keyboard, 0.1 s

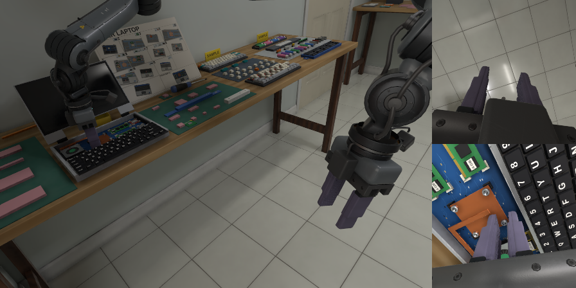R -408 422 693, 0 100 0, 46 0 -89, 15. L 179 369 326, -25 97 -7, -26 0 97, 43. Base. Camera 446, -5 55 83, 100 8 0

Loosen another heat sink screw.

R> x15
